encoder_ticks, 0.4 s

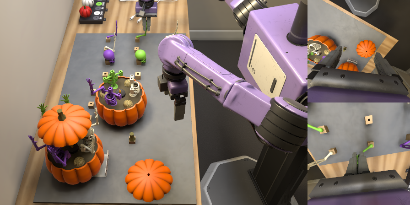R joints 138 110 44 91 -69 -109 127, 360 -627 84, 3 1 -100, 96 -26 2, 7. L joints 129 21 70 101 96 97 -138, 424 16 292, 0 0 -100, 0 100 0, 94. Torso joints 772. Base. Camera 638 666 1100, -15 -63 -76, -97 25 -2
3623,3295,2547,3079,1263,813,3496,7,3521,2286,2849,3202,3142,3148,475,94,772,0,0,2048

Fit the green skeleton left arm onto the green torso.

3607,3286,2615,3093,1313,735,3541,6,3521,2286,2849,3203,3142,3148,475,94,772,0,0,2048
